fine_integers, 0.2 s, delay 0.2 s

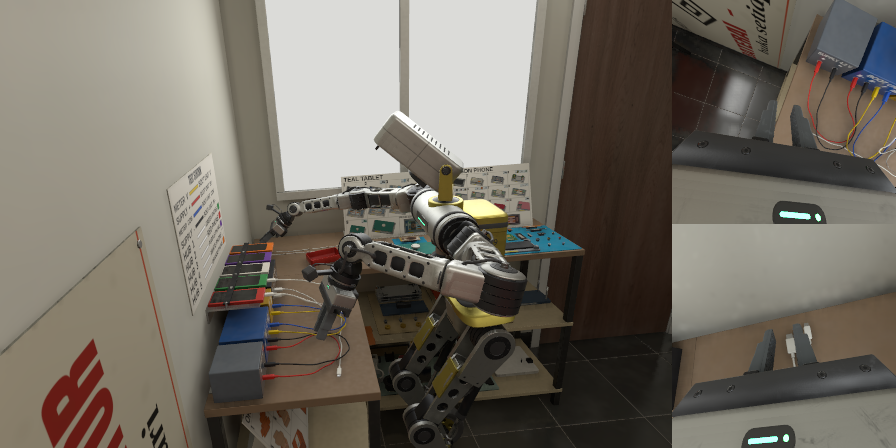R 669 -537 71, 76 -1 -65, -1 -100 -1, 26. L 447 370 205, 43 6 -90, 14 -99 0, 21. Base. Camera 448 1152 740, -6 -94 -34, -99 8 -6
66850,-53686,7122,28551,-220,13099,2569,44694,36995,20534,-30286,-2157,-6895,2057,0,0,0

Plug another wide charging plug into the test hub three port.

66892,-53946,4948,28512,-200,13104,2569,44661,37013,20542,-30286,-2159,-6894,2057,-1,-3,-1
